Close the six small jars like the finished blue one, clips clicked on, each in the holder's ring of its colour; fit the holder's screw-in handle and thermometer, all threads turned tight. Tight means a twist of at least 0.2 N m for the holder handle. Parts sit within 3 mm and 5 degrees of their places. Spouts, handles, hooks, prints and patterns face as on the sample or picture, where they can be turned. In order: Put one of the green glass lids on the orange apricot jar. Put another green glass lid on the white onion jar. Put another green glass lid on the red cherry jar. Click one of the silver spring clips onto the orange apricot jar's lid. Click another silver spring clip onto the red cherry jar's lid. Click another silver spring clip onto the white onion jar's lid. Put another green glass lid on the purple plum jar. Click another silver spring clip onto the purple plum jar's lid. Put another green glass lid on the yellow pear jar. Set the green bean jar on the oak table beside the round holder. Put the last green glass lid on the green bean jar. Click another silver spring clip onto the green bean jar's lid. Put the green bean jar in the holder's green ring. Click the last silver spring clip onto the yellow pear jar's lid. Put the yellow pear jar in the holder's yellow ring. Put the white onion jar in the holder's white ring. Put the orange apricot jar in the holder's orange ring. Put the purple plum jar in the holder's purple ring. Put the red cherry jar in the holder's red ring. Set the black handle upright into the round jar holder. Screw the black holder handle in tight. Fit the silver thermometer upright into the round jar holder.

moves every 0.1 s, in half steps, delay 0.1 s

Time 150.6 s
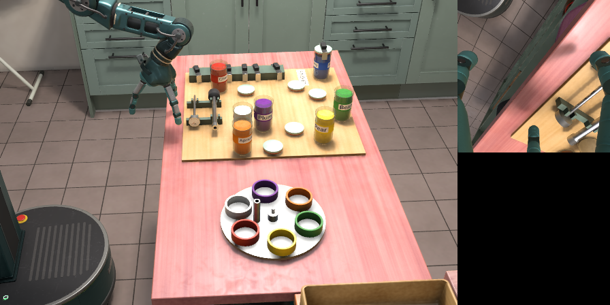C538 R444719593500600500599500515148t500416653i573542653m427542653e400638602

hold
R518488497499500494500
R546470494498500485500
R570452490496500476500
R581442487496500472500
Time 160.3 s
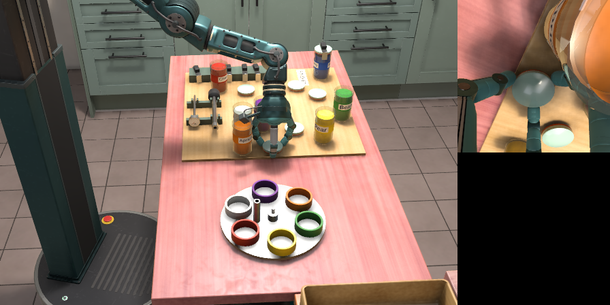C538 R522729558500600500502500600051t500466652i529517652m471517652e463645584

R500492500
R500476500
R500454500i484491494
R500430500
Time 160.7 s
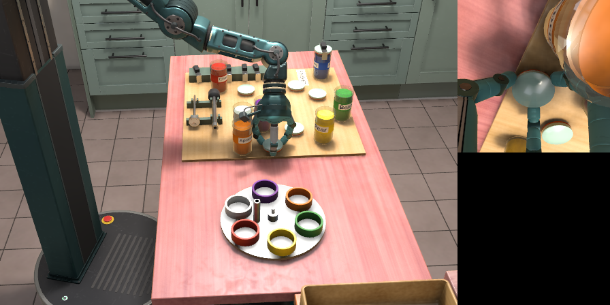C538 R523727558500600500502500600049t500467652i528516652m472516652e461647584

R498412499
R496404500
R478414501500498500500
R451436500500494500500
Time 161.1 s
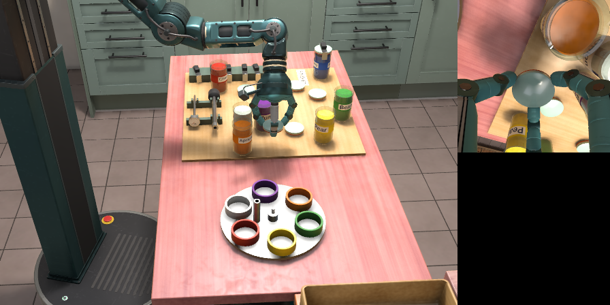C538 R522709558501600500502500600049t500467652i528516652m472516652e457651585

R427460497500492500500
R415476496500492500500
R424492497501494503500
R449508499501496503500
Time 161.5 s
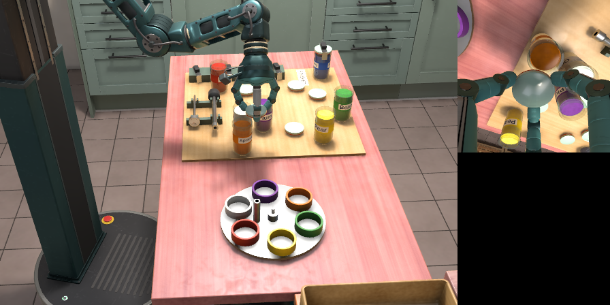C538 R508699558501600500497500600049t500467652i528516652m472516652e445661585

R477512500
hold
hold
hold
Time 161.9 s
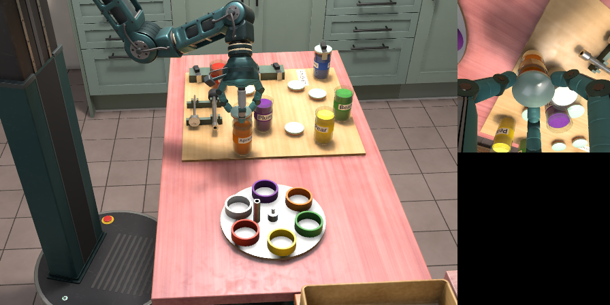C538 R501700558500600500495500600049t500467652i528516652m472516652e439664586

R500500500
R500510500
R503526499
R503530499
